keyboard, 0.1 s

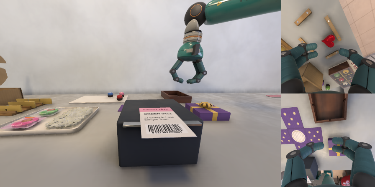R 178 40 374, -5 100 0, 100 5 -2, 18, tips 0 -18 129, 12 17 130, -12 17 130. L -538 71 141, 1 100 0, -57 1 -82, 51, tips 0 35 132, 12 -33 133, -12 -33 133. Base. Camera 137, 0 21 98, 100 0 0

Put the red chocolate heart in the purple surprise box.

L> f1
